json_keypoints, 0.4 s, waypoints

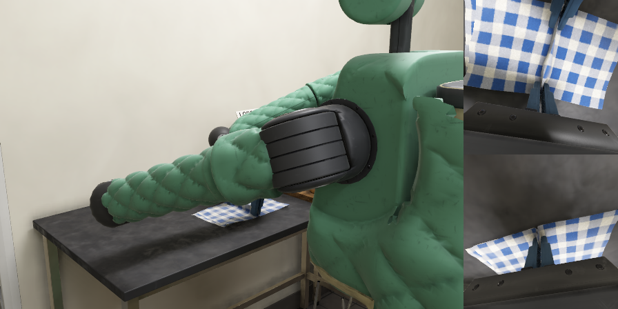R 734 -142 16, -23 0 -97, 0 -100 0, 4. L 613 -142 15, 24 0 -97, 1 -100 0, 6. Base. Camera -460 851 583, 74 -62 -25, -64 -77 -1
{"right": {"points": [761.9, -142.3, 132.4, 734.3, -130.2, 15.6, 734.3, -153.9, 15.6]}, "left": {"points": [583.4, -141.9, 131.7, 612.8, -154.5, 15.4, 612.6, -128.9, 15.4]}, "base": [0.0, 0.0, 0.000]}

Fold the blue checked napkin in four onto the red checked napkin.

{"right": {"points": [759.5, -142.6, 133.5, 731.7, -132.1, 16.8, 731.9, -152.1, 16.7]}, "left": {"points": [581.3, -141.7, 132.1, 610.6, -152.4, 15.7, 610.4, -131.8, 15.6]}, "base": [-0.1, 0.0, 0.001]}
